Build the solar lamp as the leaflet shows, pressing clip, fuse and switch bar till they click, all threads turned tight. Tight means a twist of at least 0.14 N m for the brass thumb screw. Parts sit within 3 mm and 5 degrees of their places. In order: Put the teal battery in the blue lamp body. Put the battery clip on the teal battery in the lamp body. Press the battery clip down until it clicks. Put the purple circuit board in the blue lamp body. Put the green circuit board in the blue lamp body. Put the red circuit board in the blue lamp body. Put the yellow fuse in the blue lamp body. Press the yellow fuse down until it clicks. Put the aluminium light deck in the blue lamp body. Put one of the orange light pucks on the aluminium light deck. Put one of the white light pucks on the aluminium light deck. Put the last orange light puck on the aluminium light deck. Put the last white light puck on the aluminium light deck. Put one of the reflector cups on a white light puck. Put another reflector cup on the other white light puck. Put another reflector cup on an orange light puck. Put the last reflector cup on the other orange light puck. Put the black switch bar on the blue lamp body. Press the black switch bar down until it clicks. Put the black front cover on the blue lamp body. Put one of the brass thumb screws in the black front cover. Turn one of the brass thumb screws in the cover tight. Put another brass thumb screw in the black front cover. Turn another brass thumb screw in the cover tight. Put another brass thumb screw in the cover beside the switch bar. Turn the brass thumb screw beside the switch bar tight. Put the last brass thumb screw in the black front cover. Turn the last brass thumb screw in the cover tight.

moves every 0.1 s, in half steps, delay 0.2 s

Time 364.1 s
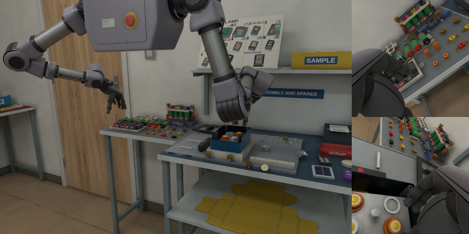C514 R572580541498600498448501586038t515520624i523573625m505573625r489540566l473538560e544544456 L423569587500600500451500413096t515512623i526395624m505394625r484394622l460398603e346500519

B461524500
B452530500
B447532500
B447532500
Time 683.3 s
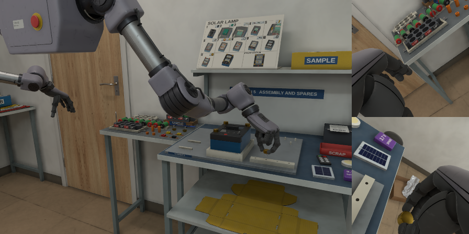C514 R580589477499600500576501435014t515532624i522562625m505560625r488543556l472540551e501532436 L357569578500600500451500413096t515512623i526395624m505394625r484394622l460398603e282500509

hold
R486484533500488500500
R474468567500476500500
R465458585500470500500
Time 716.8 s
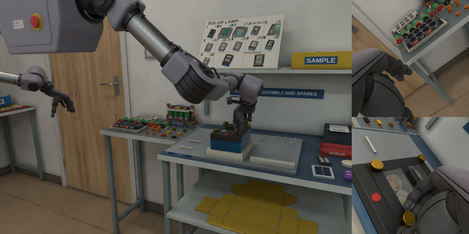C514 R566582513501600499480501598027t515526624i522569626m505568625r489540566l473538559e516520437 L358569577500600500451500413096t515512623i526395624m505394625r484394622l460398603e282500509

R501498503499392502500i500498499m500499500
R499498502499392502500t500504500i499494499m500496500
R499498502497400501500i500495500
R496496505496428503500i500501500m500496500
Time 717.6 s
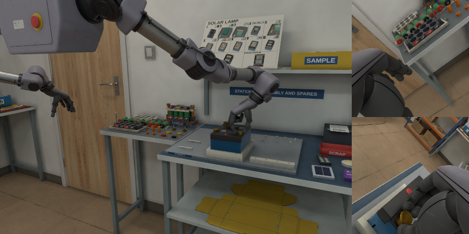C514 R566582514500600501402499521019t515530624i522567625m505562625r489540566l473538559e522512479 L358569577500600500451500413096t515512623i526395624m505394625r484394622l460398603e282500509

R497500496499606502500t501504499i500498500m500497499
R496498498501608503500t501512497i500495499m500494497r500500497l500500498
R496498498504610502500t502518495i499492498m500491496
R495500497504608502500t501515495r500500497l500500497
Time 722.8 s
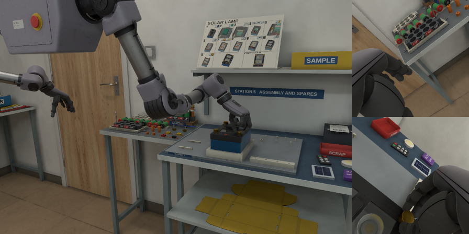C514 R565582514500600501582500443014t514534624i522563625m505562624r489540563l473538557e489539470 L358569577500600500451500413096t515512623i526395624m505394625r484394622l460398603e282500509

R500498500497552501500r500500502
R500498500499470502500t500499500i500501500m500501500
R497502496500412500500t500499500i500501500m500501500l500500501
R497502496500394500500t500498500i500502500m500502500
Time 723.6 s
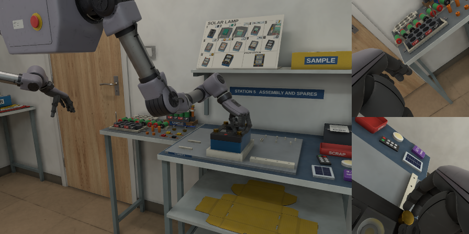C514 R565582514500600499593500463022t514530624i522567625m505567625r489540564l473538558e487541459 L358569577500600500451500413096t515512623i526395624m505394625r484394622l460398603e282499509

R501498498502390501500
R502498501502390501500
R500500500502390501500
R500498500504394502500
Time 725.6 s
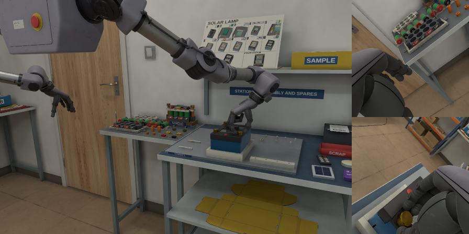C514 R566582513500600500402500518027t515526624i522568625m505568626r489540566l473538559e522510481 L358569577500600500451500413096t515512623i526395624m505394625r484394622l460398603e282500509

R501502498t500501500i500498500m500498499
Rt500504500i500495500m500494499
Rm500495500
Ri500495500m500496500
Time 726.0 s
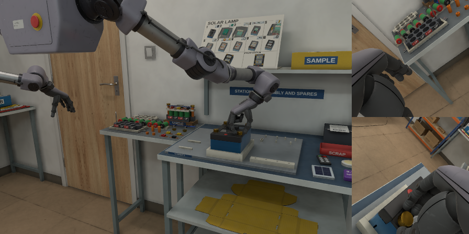C514 R566582513500600500402500519026t515527624i522567625m505567625r489540566l473538559e522510482 L358569577500600500451500413096t515512623i526395624m505394625r484394622l460398603e282500509

Rt500503500i500495500m500496500
Rt500503500i500499500m500495500
Rm500501500
Rt501509498i499493498m500496498r500500499l500500499
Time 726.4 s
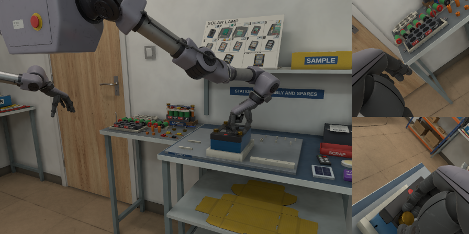C514 R566582513500600500402500519017t515530624i522563626m505562625r489540566l473538559e522510482 L358569577500600500451500413096t515512623i526395624m505394625r484394622l460398603e282500509

Rt502519493i499487496m500490495r500500497l500500497
Rt502519493m500489495
Rt502520492i499486495m500488495r500500497
Rt502521492r500500497l500500498
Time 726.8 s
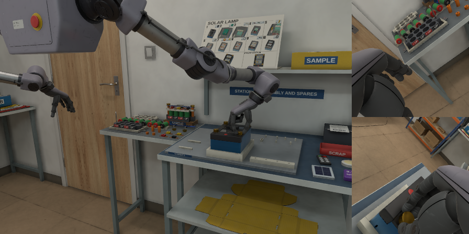C514 R566582513500600500402500519014t515533624i522561626m505561625r489540563l473538557e522510482 L358569577500600500451500413096t515512623i526395624m505394625r484394622l460398603e282500509

R500498500500502500500l500500498
R500498500500512500500t502522492i499486495r500500497l500500498
R502500501500524500500r500501497l500501498
R503500499500530500500t502523491m500488495l500501498
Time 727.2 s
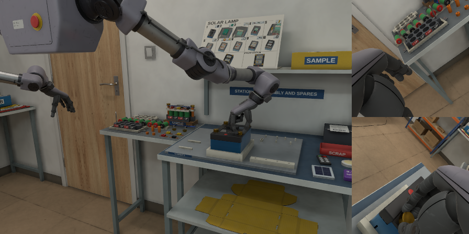C514 R566582513500600500402500522014t515532624i522561625m505561625r489540560l473538555e522511480 L358569577500600500451500413096t515512623i526395624m505394625r484394622l460398603e282500509

R500500500500530500500t503524491i499486495r500501498l500501498
R500500500500524500500t504527489i499484494m500486493r500501498l500501498
R502500501500516500500t504528488m500485493
R502500501502512501500i499484494r500501499l500501499
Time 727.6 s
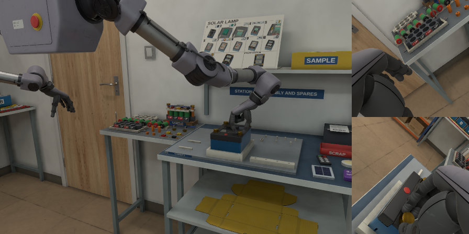C514 R566582513500600500408500540013t514533624i522561625m505561625r488542557l473539552e521515471 L358569577500600500451500413096t515512623i526395624m505394625r484394622l460398603e282500509

R502498501503510499500r500501499l500501499
R502498501501510498500
R502500501500514500500
R502500501500530500500
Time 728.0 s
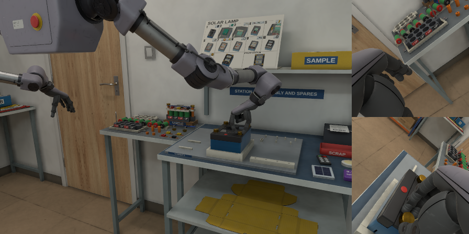C514 R566582513500600500412500547013t515533624i522561625m505561625r488543556l472540551e521517468 L358569577500600500451500413096t515512623i526395624m505394625r484394622l460398603e282500509

R500498500500548500500
R500498500500558500500
R500500500500562500500
R500500500500562500500
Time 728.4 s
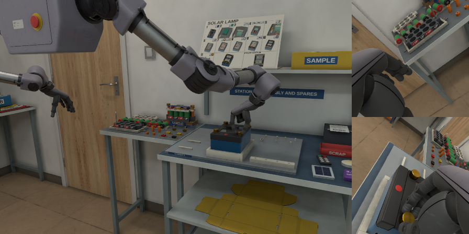C514 R566582513500600500429500570013t515533624i522561625m505561625r488543556l472540551e520519456 L358569577500600500451500413096t515512623i526395624m505394625r484394622l460398603e282500509

R501500498503562499500
R501500498503560499500
R501500498500562500500
R501500498500562500500
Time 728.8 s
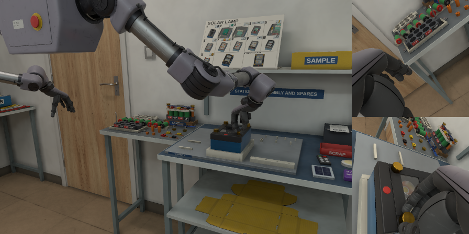C514 R565582513500600500466500594013t515533624i522561625m505561625r488543556l472540551e517520439 L358569577500600500451500413096t515512623i526395624m505394625r484394622l460398603e282499509

R501500498500562500500
R501500498500560500500
R501500498500562500500
R501500498499562497500
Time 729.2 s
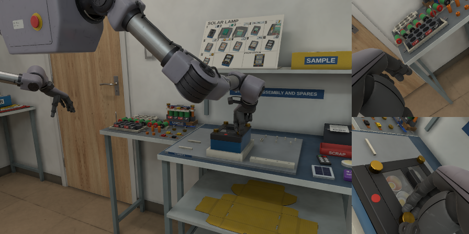C514 R565582513499600500508500600013t515533624i522561625m505561625r488543556l472540551e512521429 L358569577500600500451500413096t515512623i526395624m505394625r484394622l460398603e282500509

R501500498498560499500
R501500498500560500500
R501500498500562500500
R501500498498562499500
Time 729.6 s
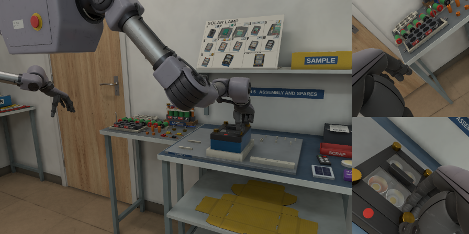C514 R565582513500600501549500587013t515533624i522561625m505561625r488543556l472540551e505527427 L358569577500600500451500413096t515512623i526395624m505394625r484394622l460398603e282500509

R501500498498560499500
R501498498498562499500
R501498498500562500500
R501500498500562500500
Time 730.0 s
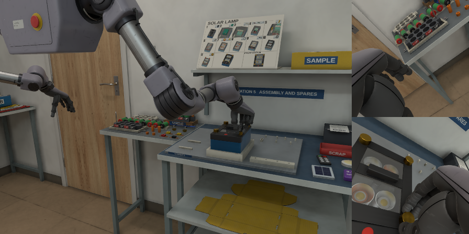C514 R565582514500600501581499558013t515533624i522561625m505561625r488543556l472540551e496534433 L358569577500600500451500413096t515512623i526395624m505394625r484394622l460398603e282500509

R501500498498560499500
R501498498497562501500
R501498498497560501500
R501500498499560502500
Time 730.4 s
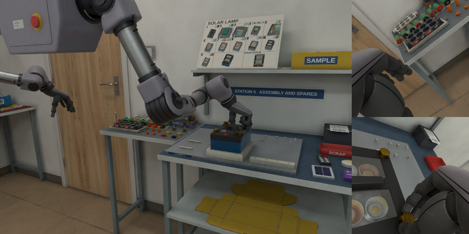C514 R565582514500600501598499518013t515533624i522561625m505561625r488543556l472540551e490540444 L358569578500600500451500413096t515512623i526395624m505394625r484394622l460398603e282500509

R499498497500556500500
R499498497498536499500
R498498499498516499500
R499498497
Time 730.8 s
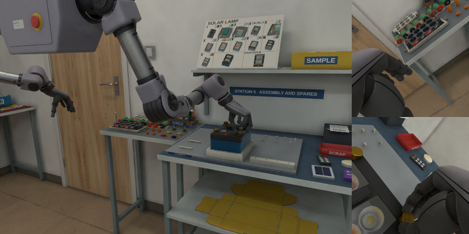C514 R565582514501600501598499482013t515533624i522561625m505561625r488543556l472540551e487541455 L358569578500600500451500413096t515512623i526395624m505394625r484394622l460398603e282500509

hold
R499498497499498502500
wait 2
R499498497500512500500
R501498498500526500500
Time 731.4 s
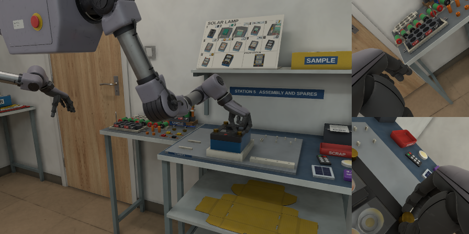C514 R565582514501600500598500480013t515533624i522561625m505561625r488543556l472540551e487541456 L358569577500600500451500413096t515512623i526395624m505394625r484394622l460398603e282500509

R501500498499532502500
R499498497499530502500
R499498497500530500500
R499498497500530500500
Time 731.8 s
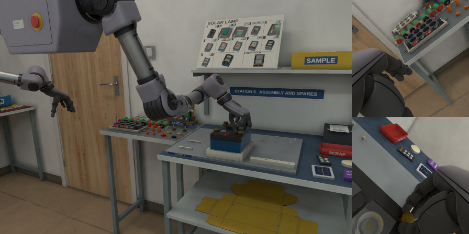C514 R565582514500600500593500463013t515533624i522561625m505561625r488543556l472540551e488541462 L358569577500600500451500413096t515512623i526395624m505394625r484394622l460398603e282500509

R499498497499528502500
R501498498499524502500
R501498498499514502500
hold
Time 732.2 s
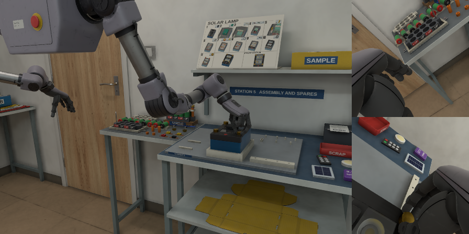C514 R565582514501600500583500445013t515533624i522561625m505561625r488543556l472540551e488540468 L358569577500600500451500413096t515512623i526395624m505394625r484394622l460398603e282500509

hold
R499498497500500500500t503522492i499487496m500489495
Rt501507498i500496499m500496499
Rt500499500i500501500m500501500
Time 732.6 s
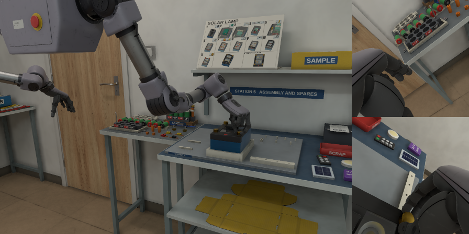C514 R566582514500600500581500441013t515533624i522561626m505561625r488543556l472540551e489540469 L358569577500600500451500413096t515512623i526395624m505394625r484394622l460398603e282500509

hold
Ri500501500
Rt500500499m500501500
Rt500498500i500503500m500503500
Rt500495500i501506499m500506500r500499503l500499502
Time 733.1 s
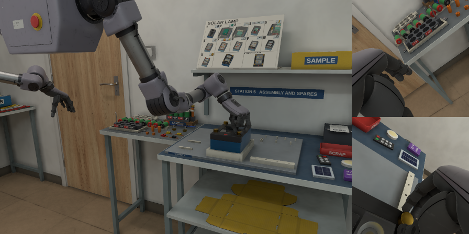C514 R565582514500600500581500441018t515530624i522563626m505562625r488543556l472540551e489540469 L358569577500600500451500413096t515512623i526395624m505394625r484394622l460398603e282500509

Rt500495500m500505500r500499505l500499504
Rt500497501i500503500r500499505l500499505
R500500500500492500500t500499500r500499505l500499505
R500502500500458500500r500499505l500499504
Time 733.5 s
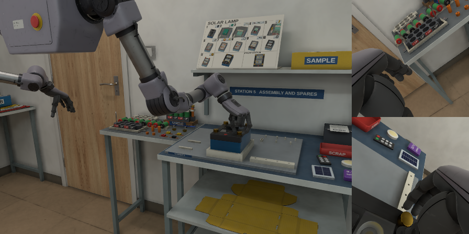C514 R565582514500600500581500441028t515525624i522569625m505568625r488542560l473539554e489540469 L358569577500600500451500413096t515512623i526395624m505394625r484394622l460398603e282500509

R500502500500418500500r500499505l500499503
R500500496500398500500r500499503l500499502
R499498497500392500500
R500498500501388498500l500500501
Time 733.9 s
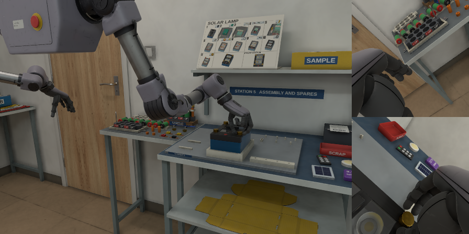C514 R565582513500600500599500484028t515525624i522568626m505568625r489540565l473538559e488541455 L358569577500600500451500413096t515512623i526395624m505394625r484394622l460398603e282500509

R498498499503388499500
R499498497502388501500
R501498498502388501500
R502498501502392501500
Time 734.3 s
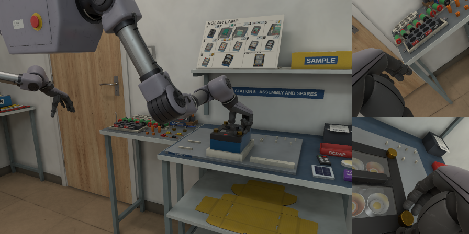C514 R565582513500600499581500558028t515525624i522568626m505568625r489540566l473538559e496534434 L358569577500600500451500413096t515512623i526395624m505394625r484394622l460398603e282499509

R500500500502396501500
R501500498501396503500
R503500499501396503500
R503500499501392503500
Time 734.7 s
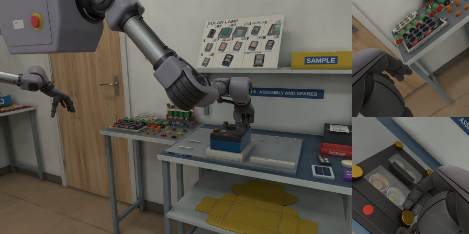C514 R565582513501600499521501598028t515525624i522568626m505568625r489540566l473538560e510523428 L358569577500600500451500413096t515512623i526395624m505394625r484394622l460398603e282500509

R499498502502396501500
R496498503503424504500i500497499
R494500499501466503500
hold
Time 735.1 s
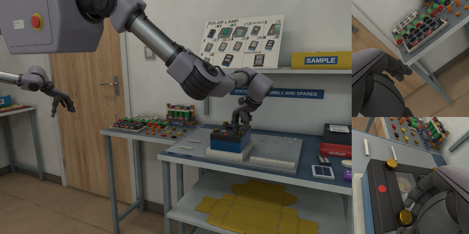C514 R566582513500600501454500589028t515525624i522569626m505568625r489540566l473538560e518520443 L358569578500600500451500413096t515512623i526395624m505394625r484394622l460398603e282500509

hold
hold
hold
hold
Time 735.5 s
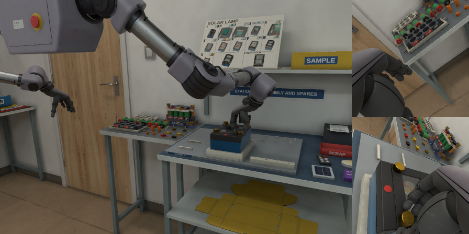C514 R566582513500600500451500587027t515525624i522568625m505568625r489540566l473538560e518520444 L358569577500600500451500413096t515512623i526395624m505394625r484394622l460398603e282500509

Ri500499500m500498500
Rt500503500i500496500m500495500
Rm500495500
Rt500503500i500496500m500495500
Rt499503500i500496500m500495500
Rt499503501i500495500m500497500
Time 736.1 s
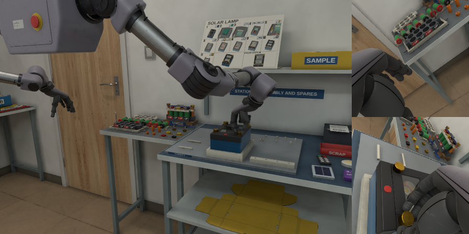C514 R566582513500600500452500587021t516528624i522564625m505563626r489540566l473538560e518520444 L358569577500600500451500413096t515512623i526395624m505394625r484394622l460398603e282500509

R500500500t500503500i500501500m500500499
Rt500504500m500501499
Rt501506498i500496499m500495498
Rt502516495i499488497m500488496r500500498l500500498
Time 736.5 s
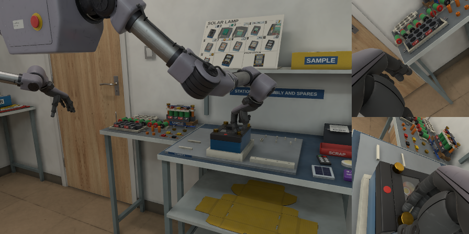C514 R566582513500600500452500587018t515531624i522564625m505563625r489540566l473538560e518520444 L358569577500600500451500413096t515512623i526395624m505394625r484394622l460398603e282500509

Rt502520493i499485496m500486495r500500497
Ri499487496m500488495l500500497
Rt502520493r500500497
Rr500500497l500500498
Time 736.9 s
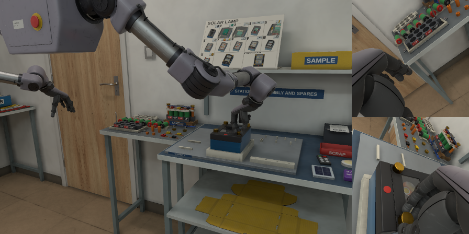C514 R565582513500600500452500587014t515532624i522561625m505560625r489540563l473538557e518520444 L358569577500600500451500413096t515512623i526395624m505394625r484394622l460398603e282500509

R501498498500502500500l500500498
R501498498500512500500r500500497l500500498
R500500500500522500500
R500500500500530500500t503523491i499487495m500488495r500501497l500501498
R501498498500532500500t504526489i499486495m500486494l500501498
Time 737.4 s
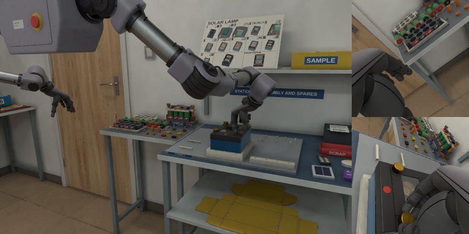C514 R565582513500600500456500590014t514532624i522561625m505560625r489540559l473538555e517520442 L358569577500600500451500413096t515512623i526395624m505394625r484394622l460398603e282500509

R501498498500532500500r500501498l500501498
R500500500500532500500t504527489i499485494m500485493r500501499l500501498
R500500500500542500500t504528488i499484494r500501499
R500500500500554500500r500502499l500501499
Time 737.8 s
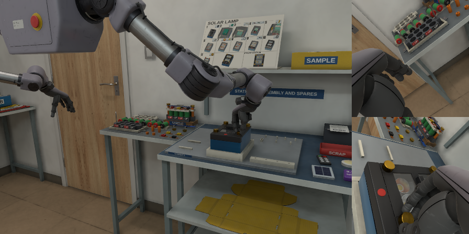C514 R565582513500600500477500597013t514532624i522561625m505560626r488541557l473539552e516520435 L358569577500600500451500413096t515512623i526395624m505394625r484394622l460398603e282500509

R500500500500560500500l500501499
R500500500500562500500
R500500500500562500500
R500500500500560500500
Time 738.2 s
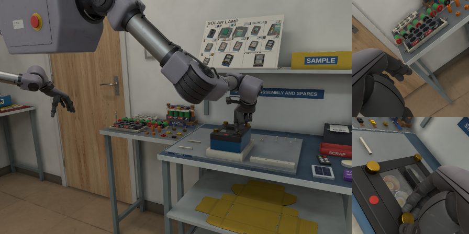C514 R565582513500600500514500599013t513532624i522560625m505560626r488543556l472540551e511522428 L358569577500600500451500413096t515512623i526395624m505394625r484394622l460398603e282500509

R501500498500562500500t508529488m500484492
R501498498498560499500
R500500500500490500500
hold
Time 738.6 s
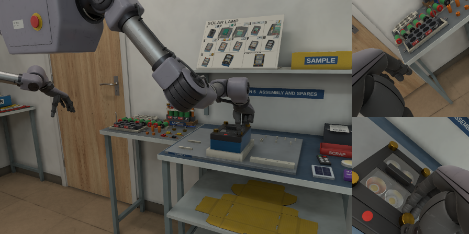C514 R565582514500600501554500584013t511532624i522560625m505561626r488543556l472540551e503529428 L358569577500600500451500413096t515512623i526395624m505394625r484394622l460398603e282500509

Rt510529487
hold
hold
hold
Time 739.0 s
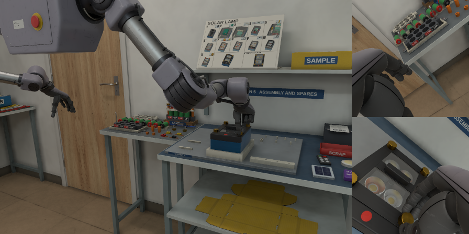C514 R565582514500600501545499589013t513532624i522560625m505560625r488543556l472540551e506526427 L358569577500600500451500413096t515512623i526395624m505394625r484394622l460398603e282500509

R500500500500506500500
R500500500500514500500
R498500499500518500500
R500498500500518500500
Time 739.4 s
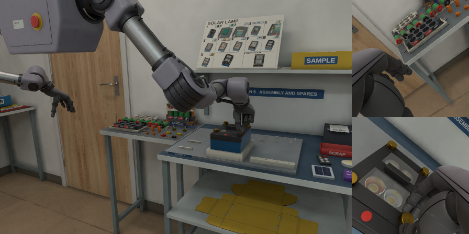C514 R565582514500600501547499588013t514532624i522560625m505560625r488543556l472540551e505527427 L358569577500600500451500413096t515512623i526395624m505394625r484394622l460398603e282500509

R500500500500518500500
R500500500500518500500
R500498500500514500500t510529488m500485493
R500498500500510500500
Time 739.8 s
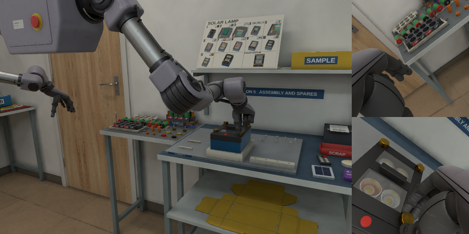C514 R565582514500600501558499581013t512532624i522560625m505560625r488543556l472540551e502529428 L358569577500600500451500413096t515512623i526395624m505394625r484394622l460398603e282500509

hold
R500500500498506499500
R500500500500508500500
R500500500499508502500
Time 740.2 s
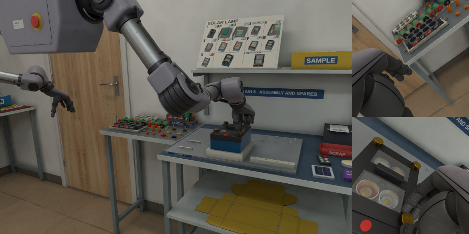C514 R565582514500600501562499578013t512532624i522560625m505560626r488543556l472540551e501530429 L358569577500600500451500413096t515512623i526395624m505394625r484394622l460398603e282500509

R500500500499506502500
R500500500500500500500t511530488
hold
hold
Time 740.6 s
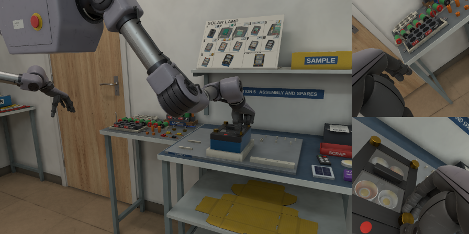C514 R565582514499600501565500576013t512532624i522560625m505560626r488543556l472540551e501530429 L358569577500600500451500413096t515512623i526395624m505394625r484394622l460398603e282500509

R500500500500500500500
hold
Rt507521492i499489496m500489495
Rt502506498i500497499m500497499
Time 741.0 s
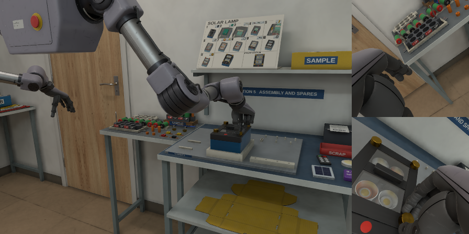C514 R565582514500600501564499577013t515532624i522560625m505560626r488543556l472540551e501530429 L358569577500600500451500413096t515512623i526395624m505394625r484394622l460398603e282500509

Rt499500500i500501500m500501500
Rt499499500
Ri500501500m500501500
Rt500500499i500501500
Rt500497500i500503500m500503500
Rt501494500i501507500m500508499r500498503l500499503
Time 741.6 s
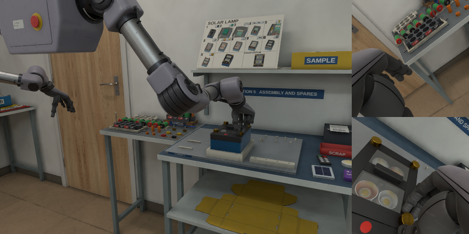C514 R565582514500600501564499577018t514530624i522562626m505562626r488543556l472540551e501530429 L358569577500600500451500413096t515512623i526395624m505394625r484394622l460398603e282500509

Rr500499505l500499504
Rt501497501i500504500m500504500r500499506l500499504
Rr500499506l500499505
Rt500501500m500499500r500499505
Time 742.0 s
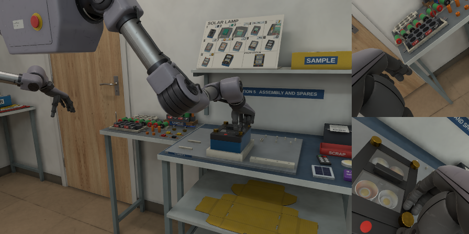C514 R565582514500600501564499577030t515524624i522569626m505569625r488542560l473539554e501530429 L358569577500600500451500413096t515512623i526395624m505394625r484394622l460398603e282500509

Rr500498504l500499504
hold
hold
R500476500
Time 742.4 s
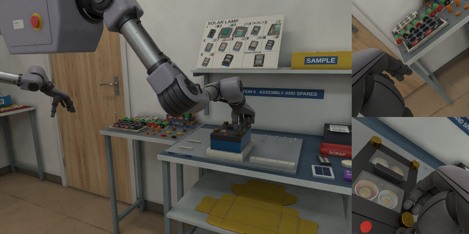C514 R565582514500600501564499577029t515525624i522569626m505569625r489540566l473538559e501530429 L358569577500600500451500413096t515512623i526395624m505394625r484394622l460398603e282500509

R500452500t500498500i500502500m500502500
R501434498t500495500i500505500m500505500
R500428500t500491500i501508500m500509500
R500424500t500489500i501510500m500511500
